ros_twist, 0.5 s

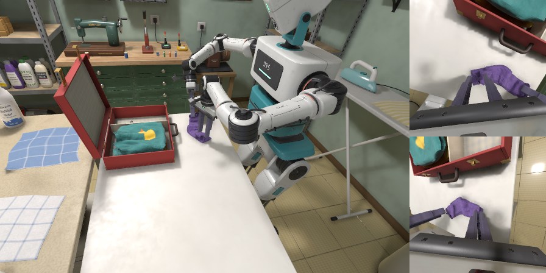R 385 -211 39, 1 53 -85, -19 -83 -52, 4. L 372 -37 55, 3 -6 -100, 48 -87 7, 36. Base. Camera 618 729 681, -24 -74 -63, -96 26 7

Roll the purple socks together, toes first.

right_twist: {linear: {x: 0.000, y: 0.000, z: 0.000}, angular: {x: 0.00, y: 0.00, z: 0.00}}
right_gripper: {position: 0.000}
left_twist: {linear: {x: 0.004, y: -0.007, z: -0.042}, angular: {x: 0.01, y: 0.00, z: 0.01}}
left_gripper: {position: 0.040}
cmd_vel: {linear: {x: 0.000, y: 0.000}, angular: {z: 0.000}}
